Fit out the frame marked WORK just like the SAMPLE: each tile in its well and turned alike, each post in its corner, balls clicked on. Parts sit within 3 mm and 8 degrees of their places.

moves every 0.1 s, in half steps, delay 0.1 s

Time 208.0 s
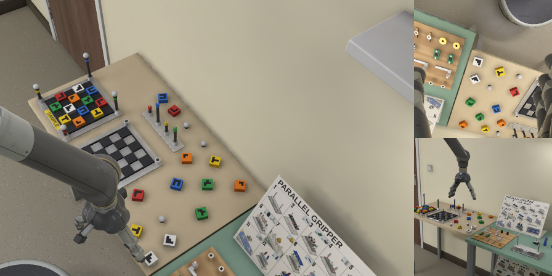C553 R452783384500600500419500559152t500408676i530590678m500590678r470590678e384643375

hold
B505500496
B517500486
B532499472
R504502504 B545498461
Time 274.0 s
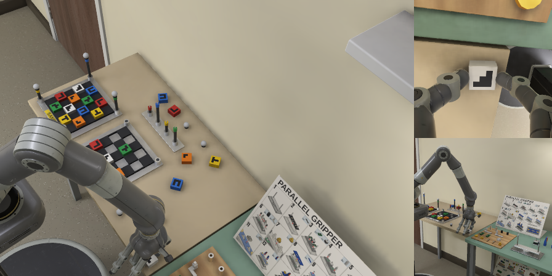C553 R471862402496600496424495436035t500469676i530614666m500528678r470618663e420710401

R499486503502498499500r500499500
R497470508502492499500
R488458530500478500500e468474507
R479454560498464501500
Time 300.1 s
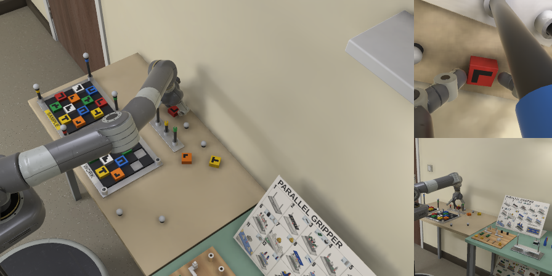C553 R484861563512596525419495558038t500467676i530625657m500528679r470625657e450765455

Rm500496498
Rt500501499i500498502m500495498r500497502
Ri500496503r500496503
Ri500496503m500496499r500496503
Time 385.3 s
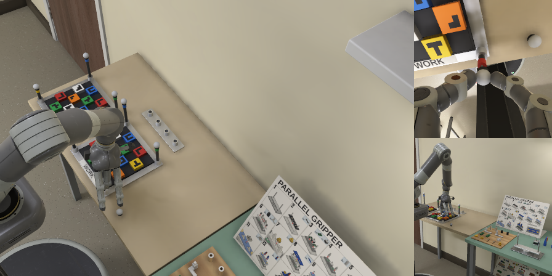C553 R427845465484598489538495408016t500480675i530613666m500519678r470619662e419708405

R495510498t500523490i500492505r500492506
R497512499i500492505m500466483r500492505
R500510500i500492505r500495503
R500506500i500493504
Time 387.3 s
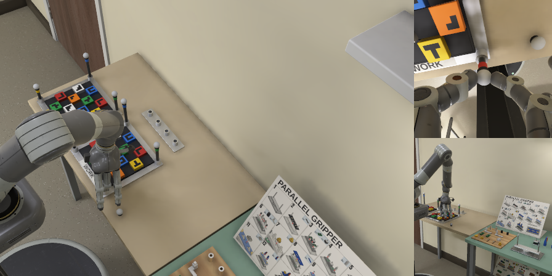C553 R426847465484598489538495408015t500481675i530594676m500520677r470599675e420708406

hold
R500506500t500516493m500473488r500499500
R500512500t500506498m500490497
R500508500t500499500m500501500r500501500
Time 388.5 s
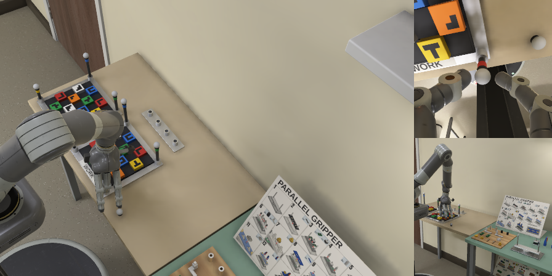C553 R426848465484598489538495408033t500471675i530610668m500527678r470611668e421709406

R501472497i500510492r500510492
R505456493i500505495e468480480
R515448481t500500501e459478471
R537462453i500502498r500503497e462484463
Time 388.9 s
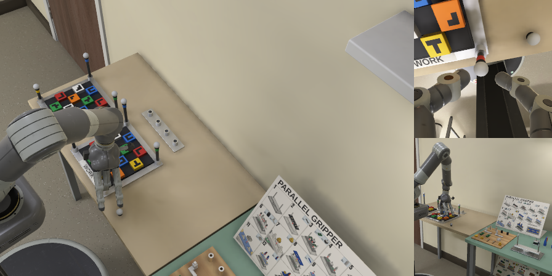C553 R427842464485598489538495408034t500470675i530623659m500527678r470622660e416706404

R555486430500500500500e474496457
R560514423e497510459
R555538430r500503497e519522466
R536562455499500498500e540532482
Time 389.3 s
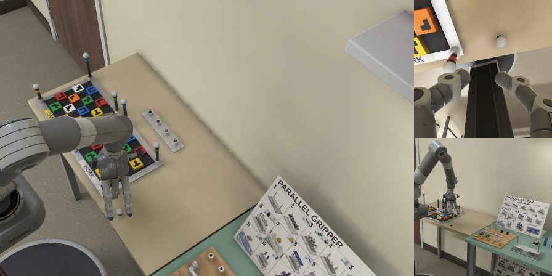C553 R437838451485598489538496408034t500470676i530625656m500527678r470622660e411704395

R516578479e554540496
R504566494
R500542500
R498518501
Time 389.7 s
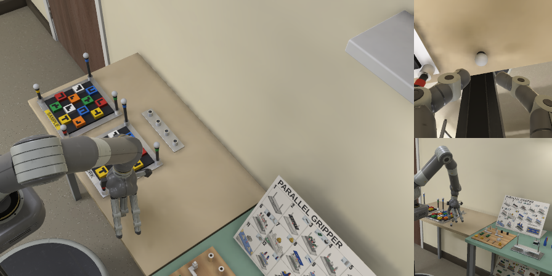C553 R442852445485598489538496407034t500470676i530625656m500527678r470622660e421712393

R498506501
hold
hold
R503512501
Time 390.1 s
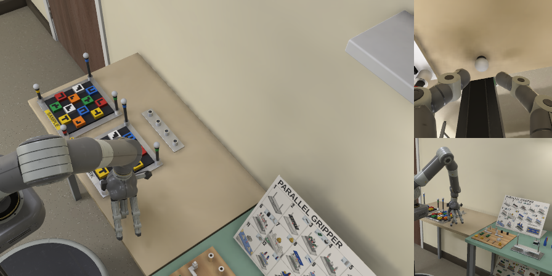C553 R442855445485598489538495408034t500470676i530625656m500527678r470622660e422713394

R503524501
R502530499
R500528500t500505500m500496500r500503497
R500520500t500513500m500488500
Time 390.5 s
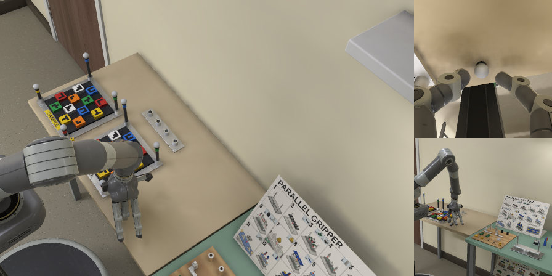C553 R443859445485598489538495408034t500470676i530625656m500527678r470622660e425716394

R500512500
Rt500503499i500498502m500497499r500502498
Rt500501499i500496504m500498499r500501499
Ri500495504r500499500
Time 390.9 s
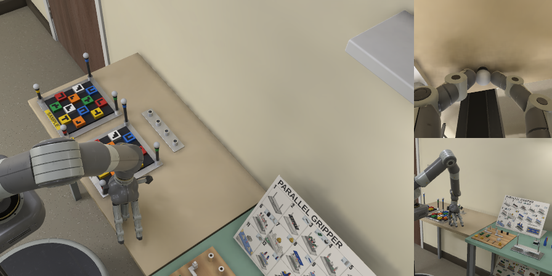C553 R443862445485598489538495408019t500478677i530625657m500520679r470621660e427718395

Rt500503499i500494505m500496499
Ri500495504r500501499
hold
hold
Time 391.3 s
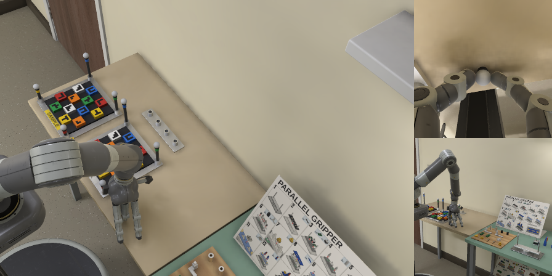C553 R443862445485598489538495408019t500478676i530618662m500520678r470616665e427718395

R500498500i500498501r500504497
R500488500e493494490
R498472501e481486489
R495446507500498500500e463466494
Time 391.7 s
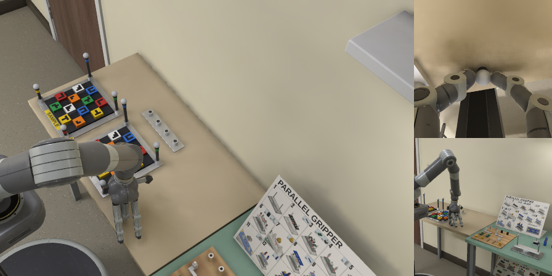C553 R443861445486598489538495408019t500478676i530615664m500520678r470618663e427717394

R487424518500496500500e448454499
R473414536500494500500e443450511
R460418554501492502500e445454521
R447428569501490502500e459462530
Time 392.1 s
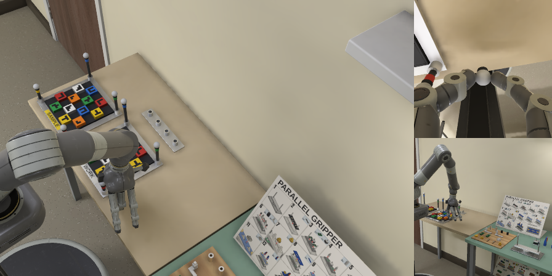C553 R440846449487598489540495409019t500478676i530615664m500520678r470620662e416708395

R441442579501490502500e475474535
R437454585501490502500e488484539
R435464589499490503500e500492545
R432472592501490502500e510496551
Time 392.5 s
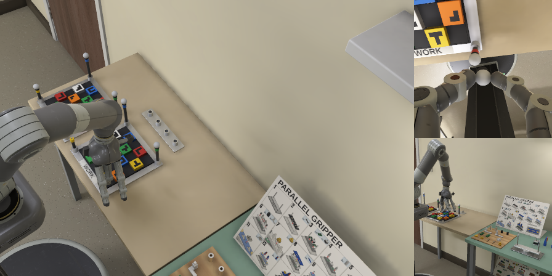C553 R427833465488599488547495412019t500478676i530615664m500520678r470620662e409701403

R430480593501490502500e516500555
R429486591501490502500e521508561
R428492594501490502500e523512569
R430500593501490502500e527516576
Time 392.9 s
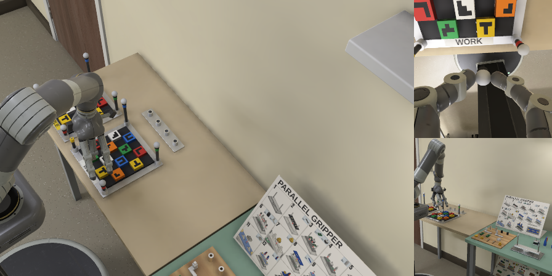C553 R412828485489598486554494416019t500478676i530615664m500520678r470620662e411701416

R432508592501492502500e527522581
R440516581503494501500e524526580
R449524568503494501500e521526570
R469528540
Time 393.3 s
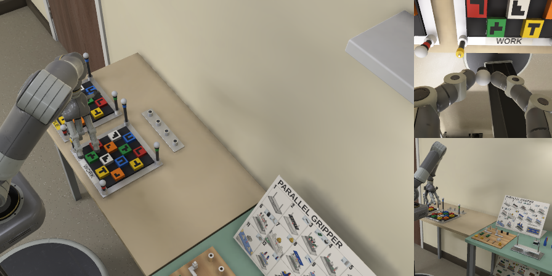C553 R399829502489598485558494419019t500478676i530615664m500520678r470620662e416705434

R488528517
R497522504
R500518500
hold
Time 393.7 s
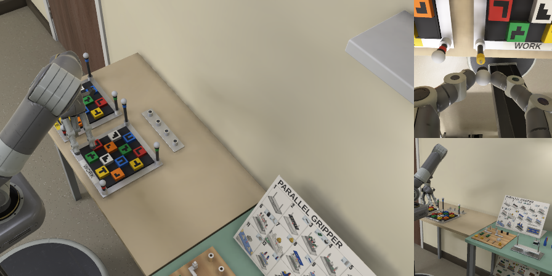C553 R393835510489598485560495420019t500478676i530615664m500520678r470620662e419709442

hold
hold
R500500500
R500502500t500505499i500501500m500493498
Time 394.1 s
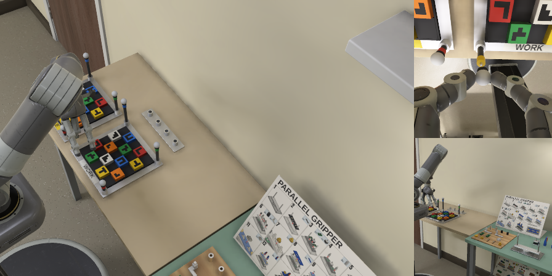C553 R393836510489598486560495420019t500478676i530615664m500520678r470620662e420710442

R501506502t500512496i500499502m500483494r500499501
R503510505t500519492i500495504m500471487r500497503
R500512504t500524489i500492506m500465482r500494505
R498514501i500494504r500493506
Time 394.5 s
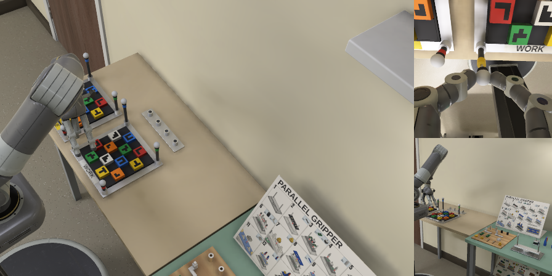C553 R393838511489598486560495420016t500479676i530615665m500519678r470618663e420711443

R496512497i500493504m500465482r500492505
R496510496t500522490i500494503
R498510496i500494504r500497502
R500510500i500493504
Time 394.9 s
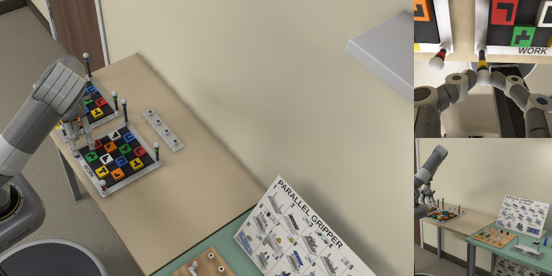C553 R393840510489598486560495420015t500480675i530605671m500519678r470606671e421712445

hold
Ri500497501r500503498
Ri500498501
hold
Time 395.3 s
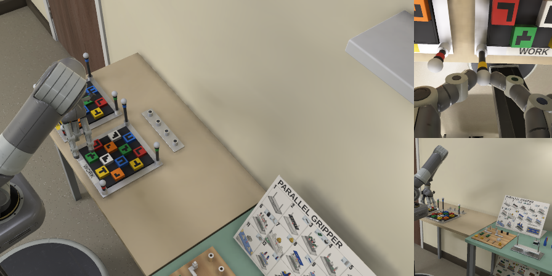C553 R393841510489598486560495420015t500480675i530599675m500519678r470605672e421712446

R500504500i500497501
R500510500
R502516499e512512505
R501520497i500498501
R501524497
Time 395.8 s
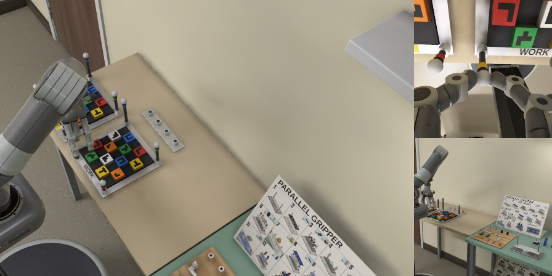C553 R393842510489598486560495420015t500481675i530596676m500519677r470605672e422713446

R499526498
R499524498498500501500
R501512497
R501500497
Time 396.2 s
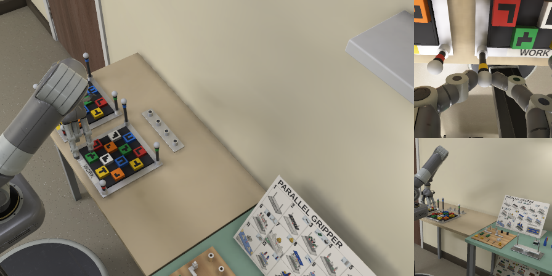C553 R393842511489598486560495420015t500482674i530594677m500520676r470605672e422713447

R499494498
R499488498
Rt500522490m500466483
hold
